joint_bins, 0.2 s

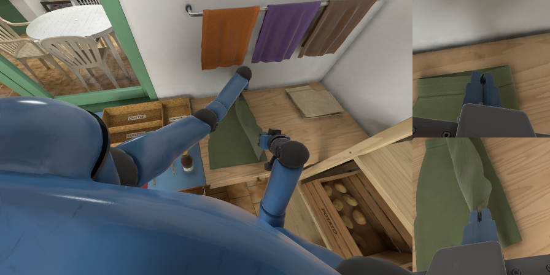R joints -17 2 144 1 -102 -1, 475 -89 1015, 66 22 -71, 33 -95 1, 3. L joints -12 54 44 -15 -67 27, 820 109 927, 54 12 -83, 22 -98 0, 5. Torso joints 628. Base. Head 22 60. Camera 92 25 1537, 46 19 -87, 37 -93 0

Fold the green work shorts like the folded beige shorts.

122 124 126 133 128 125 6 131 131 119 131 126 129 6 128 128 128 128 128 128
